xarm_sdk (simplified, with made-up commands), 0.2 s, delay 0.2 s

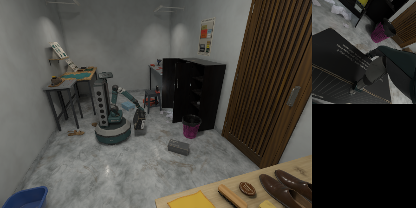R 460 0 380, -17 1 -99, 98 -4 -17, 96, tips 15 -16 122, 21 109 123, 4 108 125. Base. Camera 457 -2045 1460, 11 91 -41, 99 -12 0
arm.set_servo_cartesian([460.3, -0.3, 379.6, -170.3, -0.1, 87.6])
arm.set_gripper_position(850)
arm.move_thumb(15.5, -16.0, 121.5)
arm.move_index(21.2, 109.5, 122.6)
arm.move_middle(4.4, 107.8, 125.5)
base.move(0.0, 0.0, 0.0)

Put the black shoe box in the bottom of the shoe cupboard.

arm.set_servo_cartesian([460.3, 0.1, 380.1, -170.2, 0.0, 87.6])
arm.set_gripper_position(836)
arm.move_thumb(13.6, 17.6, 124.5)
arm.move_index(19.8, 79.5, 128.6)
arm.move_middle(5.4, 85.8, 126.5)
base.move(19.6, 2.3, 13.8)
